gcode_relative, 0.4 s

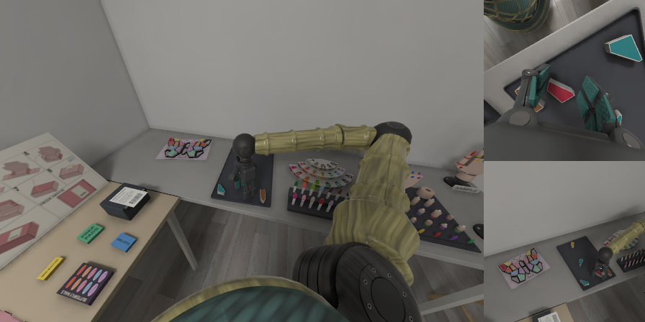R 488 -363 842, 0 0 -100, 99 -10 0, 61. Base. Head -39 39. Camera 117 -55 1388, 61 -49 -62, -62 -78 0

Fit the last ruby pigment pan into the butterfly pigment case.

G91 G1 X-0.1 Y0.4 Z-9.8
